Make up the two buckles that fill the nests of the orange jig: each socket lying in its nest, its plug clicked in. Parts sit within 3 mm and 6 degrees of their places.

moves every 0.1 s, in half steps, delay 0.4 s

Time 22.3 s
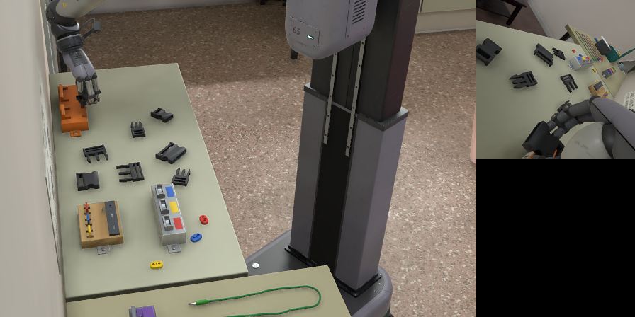C537 R418747644500600500548500413029t513517604i520559605m505559605r492536547e460660642

hold
hold
R500498500499502502500
hold
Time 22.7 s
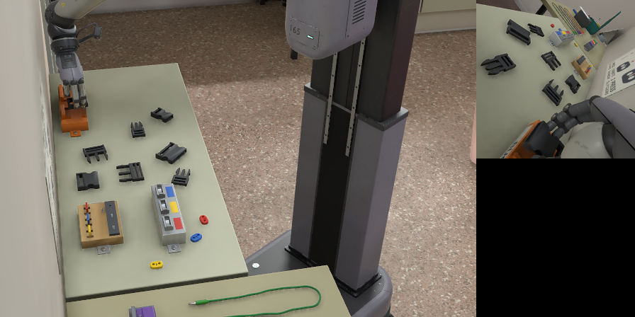C537 R413748642501600500527500404029t513517604i520559605m505559605r492536547e460661644

hold
R504508500500498504500
R506516502500498507500
R504520500498498506500
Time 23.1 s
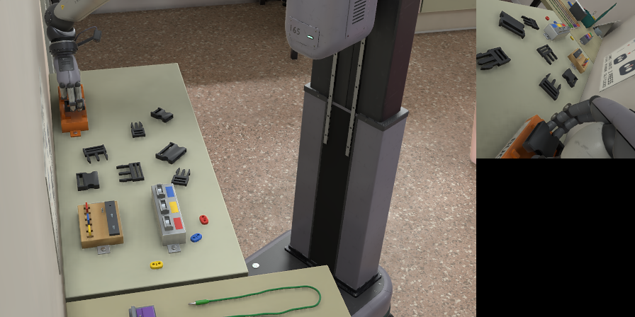C537 R412750641501600500523500403029t513517604i520559605m505559605r492536547e459662644

R501516498
R500510500
R500506500
hold
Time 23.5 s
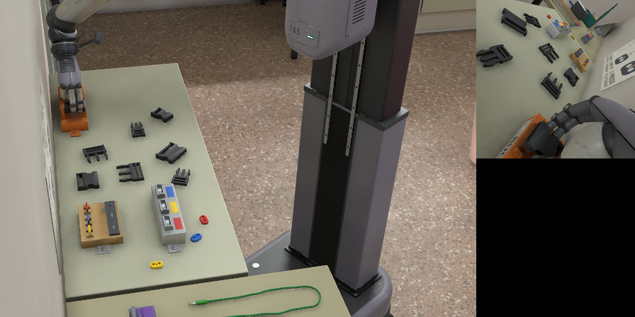C537 R412751641498600499523500403029t513517604i520559605m505559605r492536547e459663644

hold
R503500499
hold
hold
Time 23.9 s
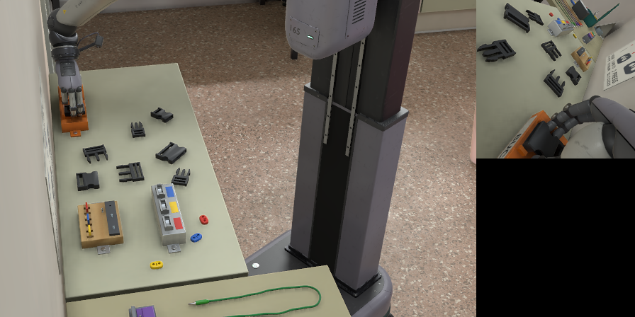C537 R411753641497600499524499403029t513517604i520559605m505559605r492536547e459664644

hold
Re498496506
Re493482526
Re486470551
Rt500518496r500501500e485464567
Re486468574
Re488474578
